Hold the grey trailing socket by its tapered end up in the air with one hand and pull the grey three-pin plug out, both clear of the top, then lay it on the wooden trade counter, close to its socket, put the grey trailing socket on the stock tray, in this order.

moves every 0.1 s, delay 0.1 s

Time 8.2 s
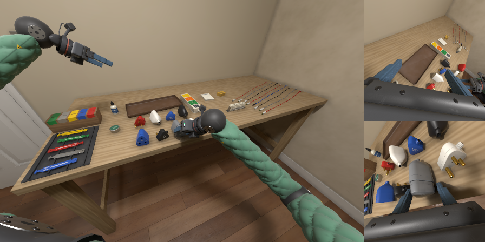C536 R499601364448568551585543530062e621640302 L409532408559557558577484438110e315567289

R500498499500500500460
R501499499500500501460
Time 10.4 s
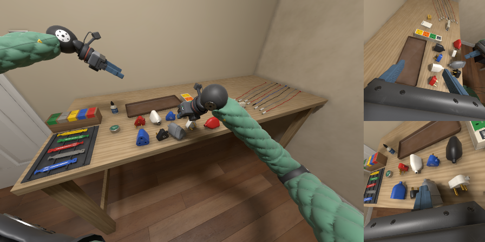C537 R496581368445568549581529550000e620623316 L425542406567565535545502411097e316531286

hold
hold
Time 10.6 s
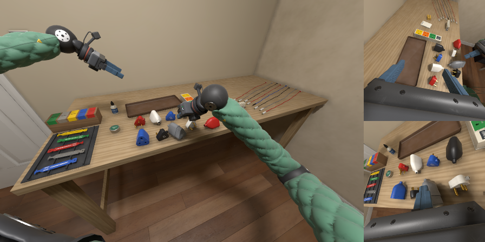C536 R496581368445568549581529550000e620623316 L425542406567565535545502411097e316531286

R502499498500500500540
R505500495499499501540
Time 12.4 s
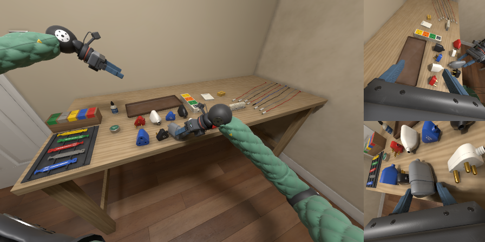C536 R499601361433568530570543557061e626638300 L425542406567565535545502411097e316532286

R500498499500500500460
R501498499500500500460
R501498499500500500460
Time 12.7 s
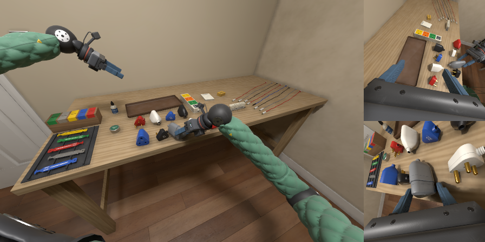C536 R498601361433568530570543557052e626638300 L425542406567565535545502411097e316532286

R501498499500500500490
R500498499500500500490
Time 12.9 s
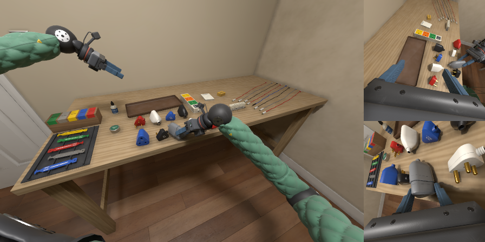C536 R499601361433568530570543557051e626638301 L425542406567565535545502411097e316531286

R500498499500500500490
hold
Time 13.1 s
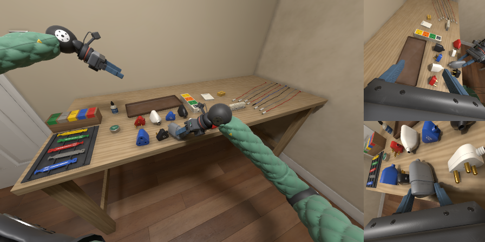C536 R498601361433568530570543557051e626638301 L425542406567565535545502411097e316531286

hold
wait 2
R502494501 L504500498500502501487
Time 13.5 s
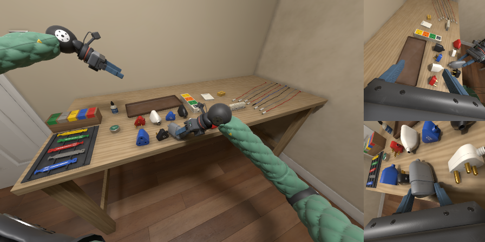C536 R498601361433569529570543557051e626638301 L425542406567565535545502411097e316531286

R502488503501499500500 L508502497501504502500
R503478507502499500500 L514505497501508503500
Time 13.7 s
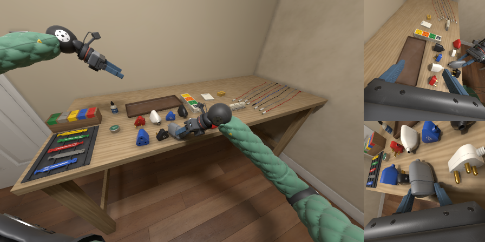C536 R499599362433569529570543557051e626636302 L426543406567566534544502410093e317529286

R503470510503499499500 L518509496501511503500
R503467512504497498500 L521510496502512503500
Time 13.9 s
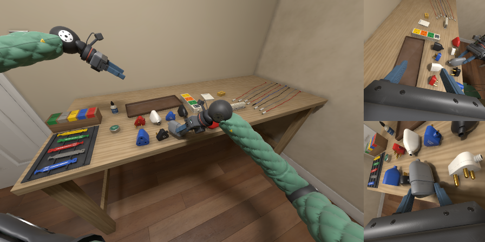C536 R499595363433568530570542558051e625633306 L429544405568567530538504407084e318524288

R501468513506495497500 L522511495502513504500
R497474513509493496500 L522510495502514504500
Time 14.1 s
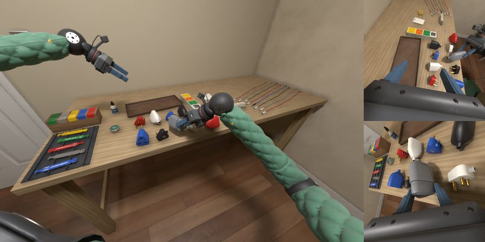C536 R499589366434569530569540560051e625630308 L433546405568568526531505405084e319522290

R494477514511492494500 L522511495503515503500
R490480516512491493500e487480521 L521511496503515502500
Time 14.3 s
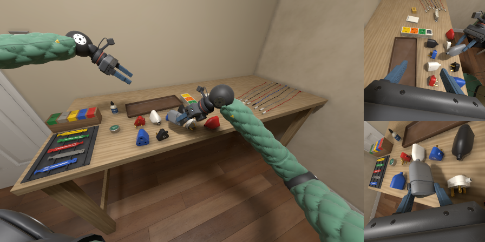C537 R498583369435569531566532568051e624622314 L438549404569570519518508402084e323516295

R487483518512490493500e487482519 L519510496503514501500
R485485518512490494500 L518510495504513501500
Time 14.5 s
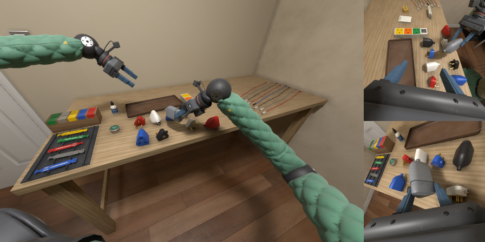C537 R496580373437570533563522574051e621618318 L442552403569571513508510401084e325514298

R485485519513490494500 L519510494505514501500
R485487518513491493500 L518510495505514500500
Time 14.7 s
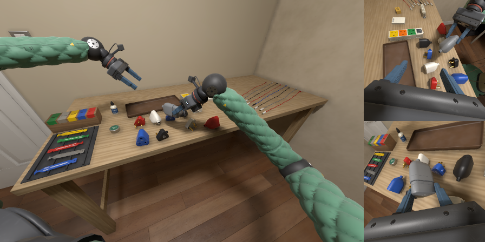C537 R493577377438570534558513580051e619614322 L446555402570571508498513401084e327513301

R484486519513491493500 L517510496505513499500
R484486519513490493500 L516511495504512499500
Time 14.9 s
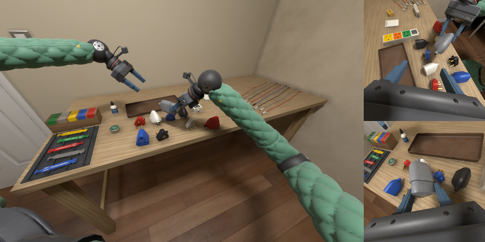C537 R490575381439570536554504584051e618611324 L449557402570571504490516402084e328512303

R483486519513490493500 L516512495505512499500
R485487517512491494500 L515511495505511499500
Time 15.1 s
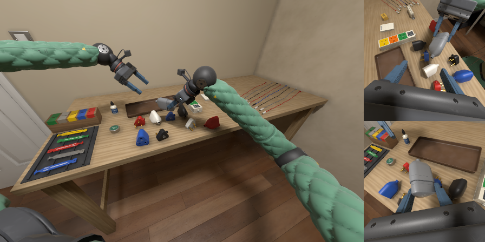C537 R486572386440570538546491588051e614604329 L453560401571570499479520404084e331512307

R486487516511492495500 L513510495504510499500
R490490511508493496500 L510507496503507499500
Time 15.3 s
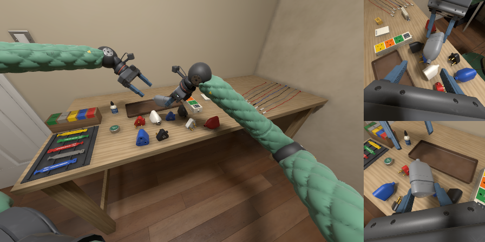C537 R482570390441570540539481590051e612600331 L456563400572570496472524407084e332513310

R494493507505496497500 L507504497502504500500
R498496502503498499500 L504501498501502500500
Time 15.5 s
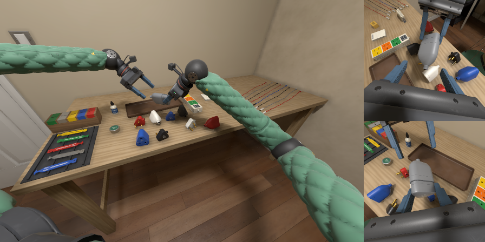C537 R480569392441570541535477591051e611599332 L458565400572569494468525409084e332513310

hold
R501498499
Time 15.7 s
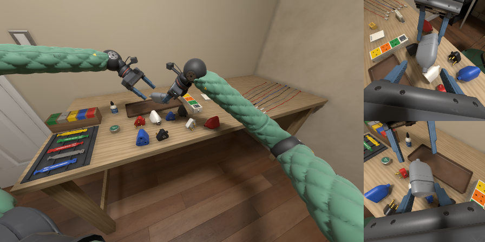C537 R480568393441570541534474591051e611598333 L459565400572570493466526409084e333513311

hold
hold
hold
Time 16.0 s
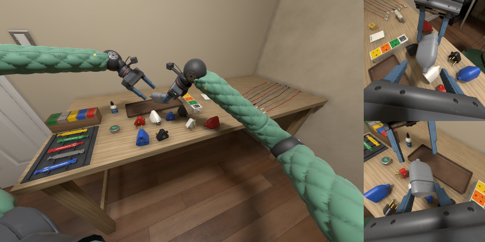C537 R480568393441569542533474591051e611598333 L459565400572569493466526409084e333513311

L501497498
L501496497
hold
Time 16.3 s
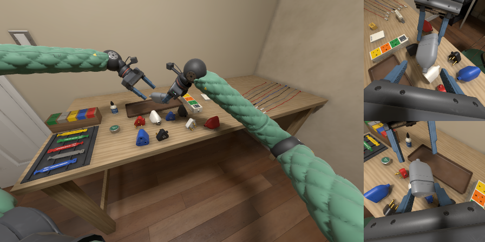C537 R480568393441569542533474591051e611598333 L459565400572569493467526409084e333513311

hold
hold
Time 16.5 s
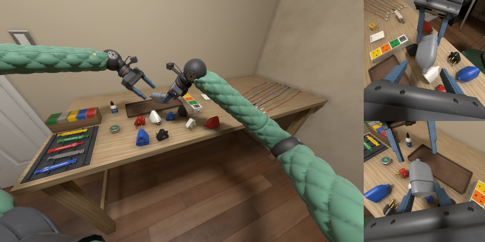C537 R480568393441569542534474591051e611598333 L459565399572569493467526409084e333513311

L505501498500500500497
L510503497501500500500
L515505496
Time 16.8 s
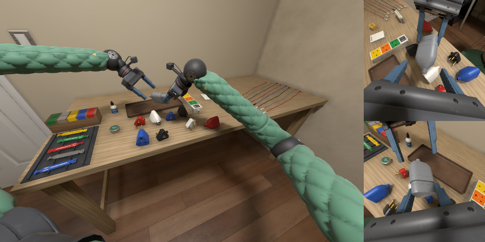C537 R480568393441569542534474591051e611598333 L460566399572569493466526409082e334512312

L517506495501500499491
L517506495
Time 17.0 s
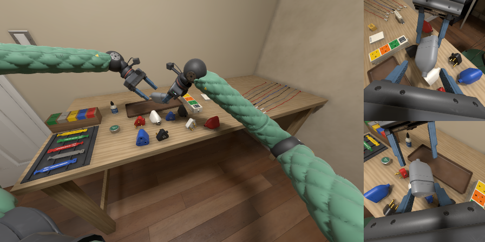C537 R480568393441569542534474591051e611598333 L463567398572569494466527410072e335511313

L515504495
L511502496
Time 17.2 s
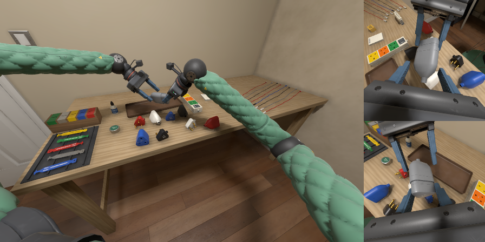C537 R480568393441569542534474591051e611598333 L466568398572569494467527410072e336511314

L507501497
L504499498
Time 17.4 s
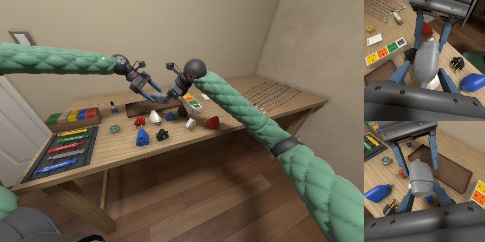C537 R480568393441569542534474591051e610598333 L469569397572569494467527410072e337509315

hold
hold
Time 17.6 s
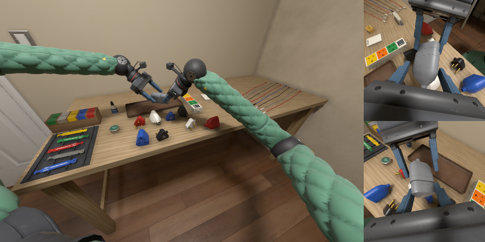C537 R480568393441569542534474591051e611598333 L469569397572569494467527410072e337509316

L500499498501500500460
L500499498501500500460
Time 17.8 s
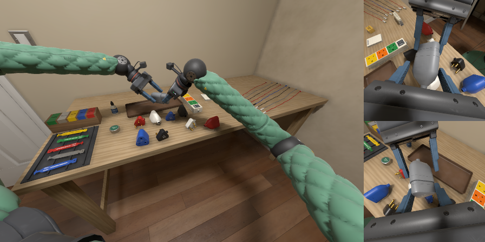C537 R480568393441569542534474591051e611598333 L469569397572569494467528410072e337509315

L500498499500500500460
L501498499500500500460
